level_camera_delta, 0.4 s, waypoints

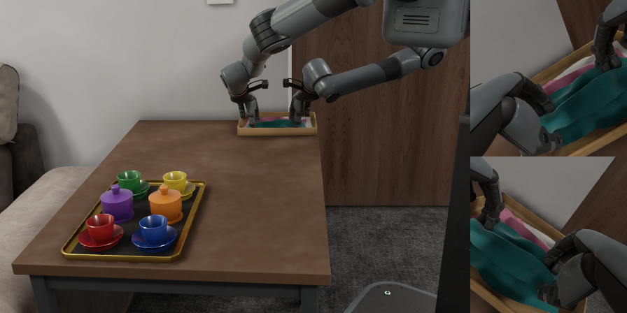R 177 559 1622, -16 99 -1, -3 0 100, 26, tips 17 31 122, 26 75 124, 6 72 123, -13 41 66. L 39 559 1626, 16 99 -1, -10 1 -99, 35, tips 17 -23 123, 26 -71 125, 6 -77 124, -13 -40 67. Base. Camera 584, -2 38 92, 100 4 0

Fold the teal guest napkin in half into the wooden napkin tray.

R500501497500500500480t501510498i499493499m500491499r500500496 L500501496500500500497t500500500i500500500m500507500r500500500
